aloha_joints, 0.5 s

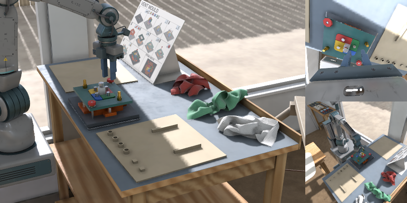R joints 60 -1 60 117 1 63 -24, 425 6 1009, 0 0 -100, 41 -91 0, 30. Torso joints 427. Base. Camera -124 -1539 1674, 38 82 -43, 91 -43 0
[1.039, -0.010, 1.048, 2.049, 0.013, 1.097, -0.424, 0.28, 0.427, 0.000, 0.000, 0.000]

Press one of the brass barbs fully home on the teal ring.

[1.076, 0.138, 1.062, 2.030, -0.140, 1.046, -0.375, 0.28, 0.428, 0.000, 0.000, 0.000]
